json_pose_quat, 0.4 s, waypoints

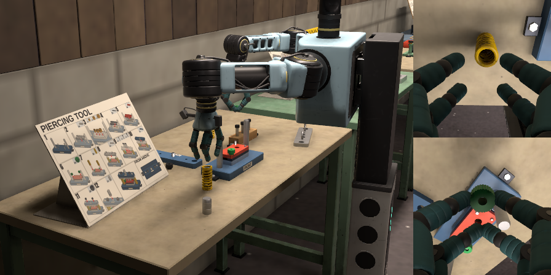R 391 -171 180, 0 -1 -100, -89 -46 0, 18, tips 19 -17 130, 19 18 130, -19 5 126, -19 -6 126. L 366 157 119, -1 0 -100, -16 -99 0, 33, tips 19 25 131, 19 -25 131, -19 -25 131, -19 25 131. Base. Camera -237 1608 665, 37 -88 -30, -92 -38 -1
{"right": {"position": [0.391, -0.171, 0.180], "rotation": [0.003, 0.855, -0.519, 0.003], "gripper": 0.018, "thumb": [0.019, -0.017, 0.130], "index": [0.019, 0.018, 0.130], "middle": [-0.019, 0.005, 0.126], "ring": [-0.019, -0.006, 0.126]}, "left": {"position": [0.366, 0.157, 0.119], "rotation": [0.000, 0.997, -0.080, -0.004], "gripper": 0.033, "thumb": [0.019, 0.025, 0.131], "index": [0.019, -0.025, 0.131], "middle": [-0.019, -0.025, 0.131], "ring": [-0.019, 0.025, 0.131]}, "base": [0.000, 0.000, 0.000]}

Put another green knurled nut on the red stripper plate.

{"right": {"position": [0.364, -0.096, 0.125], "rotation": [0.001, 0.846, -0.532, 0.000], "gripper": 0.004, "thumb": [0.019, 0.000, 0.123], "index": [0.019, -0.009, 0.117], "middle": [-0.019, -0.007, 0.120], "ring": [-0.019, 0.006, 0.119]}, "left": {"position": [0.367, 0.157, 0.120], "gripper": 0.034, "thumb": [0.019, 0.024, 0.131], "middle": [-0.019, -0.024, 0.131]}}
